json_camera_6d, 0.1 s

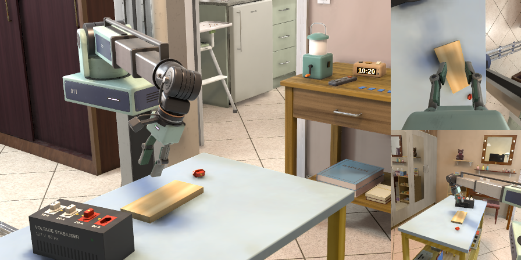R -108 85 1581, -35 84 42, -60 -54 59, 40. Base. Camera 686, -4 -95 -30
{"arm": {"position": [-0.108, 0.085, 1.581], "rotation": [-0.722, 0.049, -0.690, -0.599, -0.543, 0.588], "gripper": 0.040}, "base": [0.000, 0.000, 0.000]}

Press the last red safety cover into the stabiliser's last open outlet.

{"arm": {"position": [-0.075, 0.076, 1.640], "rotation": [-0.478, 0.278, -0.833, -0.835, -0.438, 0.333], "gripper": 0.041}, "base": [0.000, 0.000, 0.000]}
